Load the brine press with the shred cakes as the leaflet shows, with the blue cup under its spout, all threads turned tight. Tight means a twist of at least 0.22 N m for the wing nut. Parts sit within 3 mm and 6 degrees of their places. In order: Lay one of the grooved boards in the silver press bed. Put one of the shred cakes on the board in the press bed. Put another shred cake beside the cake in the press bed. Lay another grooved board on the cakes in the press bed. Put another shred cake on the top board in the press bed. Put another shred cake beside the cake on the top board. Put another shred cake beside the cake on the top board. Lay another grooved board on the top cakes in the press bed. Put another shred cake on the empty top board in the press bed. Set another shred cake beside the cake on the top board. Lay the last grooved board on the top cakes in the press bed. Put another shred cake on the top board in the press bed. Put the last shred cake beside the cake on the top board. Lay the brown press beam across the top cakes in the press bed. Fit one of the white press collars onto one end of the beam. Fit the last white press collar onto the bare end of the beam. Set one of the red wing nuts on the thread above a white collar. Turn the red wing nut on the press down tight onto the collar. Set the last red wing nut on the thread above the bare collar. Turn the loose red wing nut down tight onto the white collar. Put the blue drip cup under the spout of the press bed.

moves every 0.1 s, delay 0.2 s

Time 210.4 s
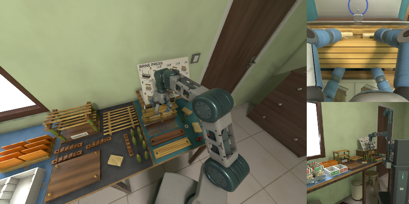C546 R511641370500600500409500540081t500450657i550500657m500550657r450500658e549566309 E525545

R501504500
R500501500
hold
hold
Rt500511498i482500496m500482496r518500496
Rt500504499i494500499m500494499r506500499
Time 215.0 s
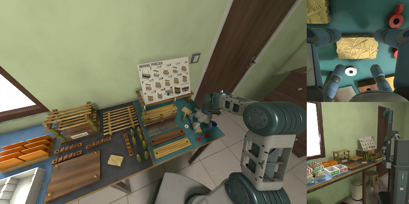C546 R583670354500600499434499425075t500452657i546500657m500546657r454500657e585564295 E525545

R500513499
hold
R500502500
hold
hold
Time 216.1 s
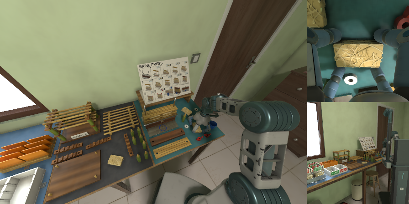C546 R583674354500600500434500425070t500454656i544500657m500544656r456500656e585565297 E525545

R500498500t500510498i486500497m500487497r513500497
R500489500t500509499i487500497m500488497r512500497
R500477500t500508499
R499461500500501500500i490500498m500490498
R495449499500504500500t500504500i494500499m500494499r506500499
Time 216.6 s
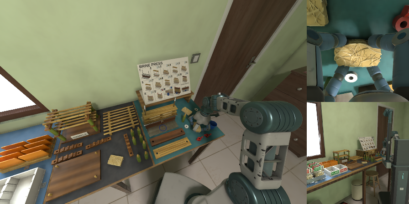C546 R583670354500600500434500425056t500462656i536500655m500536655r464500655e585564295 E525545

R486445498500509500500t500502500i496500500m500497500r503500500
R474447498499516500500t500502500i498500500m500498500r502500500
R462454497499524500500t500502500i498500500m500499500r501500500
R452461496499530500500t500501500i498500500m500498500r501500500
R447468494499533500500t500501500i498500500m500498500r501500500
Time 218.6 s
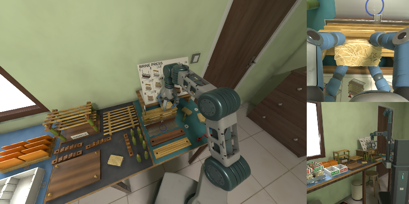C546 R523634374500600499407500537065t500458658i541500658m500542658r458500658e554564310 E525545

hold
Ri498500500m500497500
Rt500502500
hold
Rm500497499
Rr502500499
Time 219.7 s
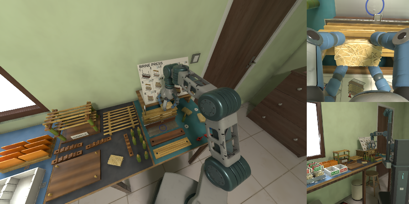C546 R523635374500600500407500537066t500458658i542500658m500543658r458500658e554564310 E525545

R500512499
R500508499
hold
hold
R501500500
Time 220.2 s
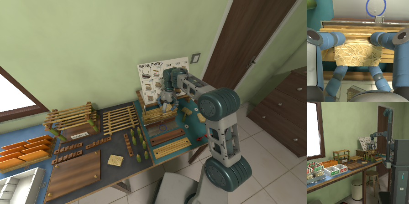C546 R523640374500600500407500537066t500458658i542500658m500543658r458500658e554565310 E525545

hold
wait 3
Rt500498500i501500500m500501500r498500500
Rt500493500i507500500m500506500r493500500
Rt500491500i510500500m500509500r491500500
Rt500492499i509500499m500508499r491500499
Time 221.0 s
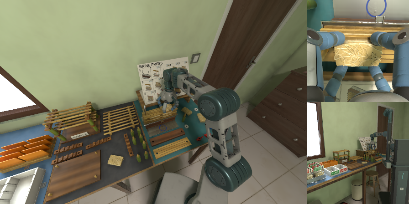C546 R523640374500600500407500537071t500455658i544500658m500545658r455500658e554565310 E525545

Rr494500500
Rt500499500i502500500m500502500r498500500
hold
hold
hold
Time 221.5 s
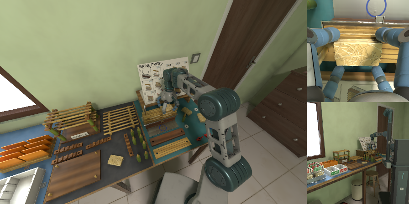C546 R523640374500600500407500537086t500448658i553500658m500553658r448500657e554565310 E525545

R500491500t500499500m500501500r499500500
R500482497i501500500
R500473486
R501467474
R501463464
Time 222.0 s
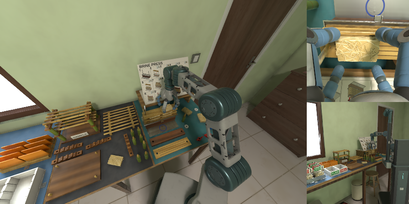C546 R523633372500600500407500537087t500447658i553500658m500553658r447500657e555563307 E525545

R500463457
R494467453500501500500
R485473451499503499500
R472486454499506499500
R461498459499507500500
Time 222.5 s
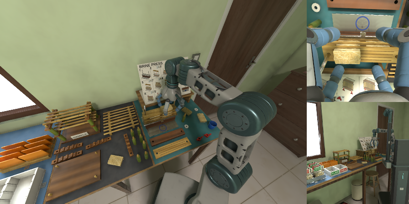C546 R521615349500600501408499539087t500447658i553500658m500553658r447500657e561555289 E525545

R455508464499508500500
R452513467499509500500
R450516469499509500500
R450516470499509500500
R451516470500509501500
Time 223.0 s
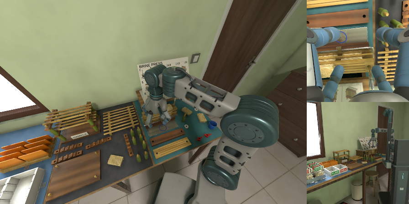C546 R495620328501600500416500554087t500447658i553500658m500553658r447500657e554553286 E525545

R451516470500509501500
R452515470500509500500
R451515471500509501500e467509503
R451515470500509501500
R453516470500509501500
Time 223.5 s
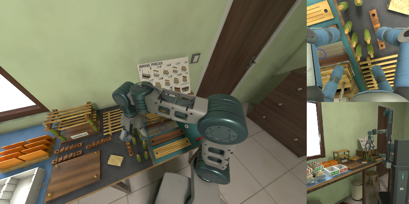C546 R468628312501600500427500568087t500447658i553500658m500553658r447500657e538556287 E525545

R452519471500509501500
R454523472499509501500
R462533476499507501500
R471543482500506501500
R483550490
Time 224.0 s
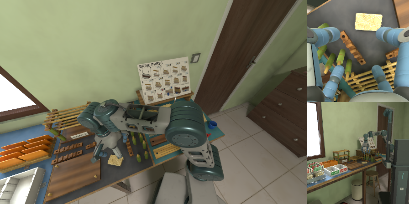C546 R447639298501600500437500578087t500447658i553500658m500553658r447500657e517562286 E525545

R493551496500501501500
R499541500
R501528501
R501514501
hold
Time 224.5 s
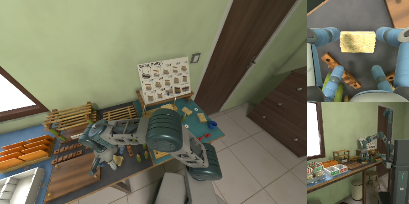C546 R442662295500600500440500580087t500447658i553500658m500553658r447500657e507568286 E525545

hold
R501499500
R501501500
R501507501500501500500
R501513502
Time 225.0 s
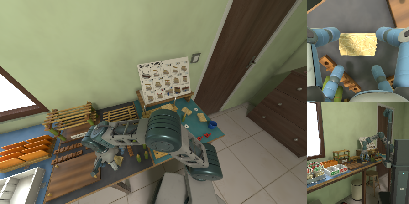C546 R442663295500600500440500580087t500447658i553500658m500553658r447500657e507568286 E525545

R501518502
R501520501
R500518501
R500514500
hold
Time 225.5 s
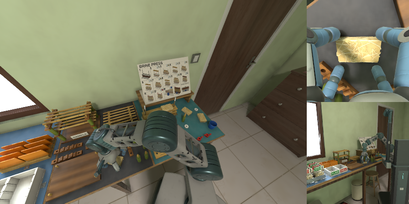C546 R442672296500600500440500580087t500447658i553500658m500553658r447500657e504571287 E525545

R500502500
hold
R500500500
hold
Rt500506500i494500500m500494500r506500500
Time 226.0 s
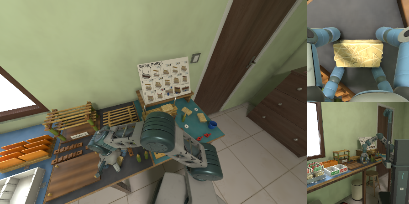C546 R442674296500600500440500580087t500447658i553500658m500553658r447500657e504572287 E525545

Rt500501500i498500500m500498500r502500500
Rt500505499i492500499m500492499r508500499
Rt500505500m500495500r505500500
Rm500495500r505500500
Rt500504500i495500500m500495500r504500500
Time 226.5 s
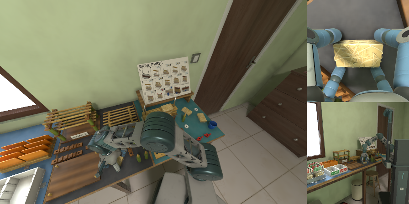C546 R442674296500600500440500580076t500452657i547500657m500547657r453500657e504572287 E525545

Rt500501500i498500500m500497500r502500500
Rt500506498i491500498m500491498r509500498
Rt500510498i485500497m500485497r515500497
Rt500511498i483500496m500483496r517500496
R500498500t500510498i485500496m500485496r515500496
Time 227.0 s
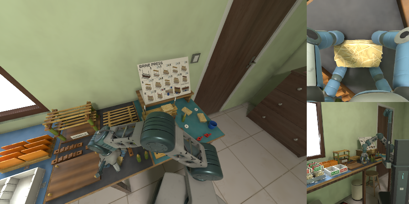C546 R442674296500600500440500580064t500458657i542500657m500541657r458500657e504572287 E525545

R500489500i489500497m500489497r511500497
R500477500t500505500i493500499m500494499r506500499
R500460500t500503500i496500500m500497500r503500500
R501448500t500502500i497500500m500498500r502500500
R502443501t500502500i497500500r502500500
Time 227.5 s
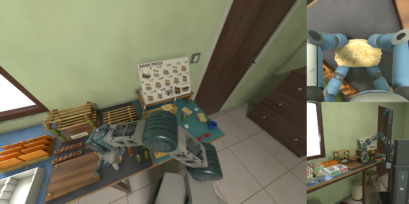C546 R442662296499600500440500580057t500461657i539500657m500538657r462500657e507568286 E525545

R505445503t500502500m500497500r502500500
R516456511500497499500t500502500i497500500m500497500
R530468519500493499500i497500499m500497499r503500499
R542475527500491499500t500502499m500497499r503500499
R547477530500490500500
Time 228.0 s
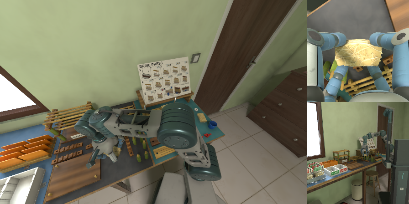C546 R449639300500600500436500577062t500460658i541500658m500541658r460500658e519560286 E525545

R549478531500489500500
R550478532500489499500i497500499r503500499
R549478532500489499500
R548479531500489499500
R549479531500490499500
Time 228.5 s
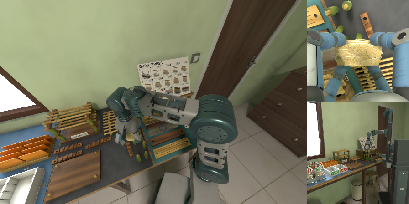C546 R478626319499600500421500561063t500459657i542500658m500541658r459500658e541555287 E525545

R549478532500490499500
R549478532500489500500
R548478531500489500500m500497499
R544480530500490499500
R537485529500492499500
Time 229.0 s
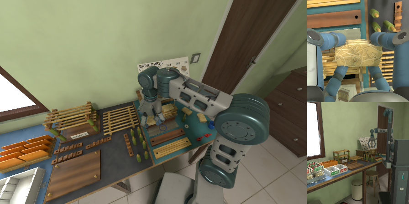C546 R501616334499600500411499546063t500459657i542500658m500541658r459500658e555553287 E525545

R519496530500495499500
R501507533500497500500
R483519539
R475527543
R475533539
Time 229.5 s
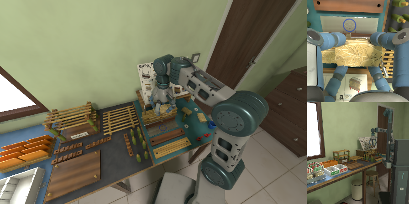C546 R507618354500600499407500537063t500459657i542500658m500542658r459500658e552556296 E525545

R479535531e479519526
R488531518e489515516
R495525506
R498514500
R499504499501500500500
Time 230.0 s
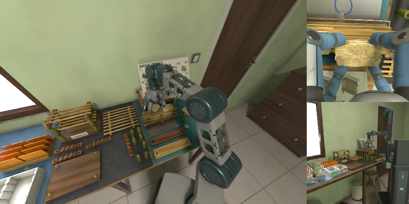C546 R500634365500600499407500537063t500459657i542500658m500542658r459500658e543564308 E525545

hold
hold
R500506500
R500513500
R501514500
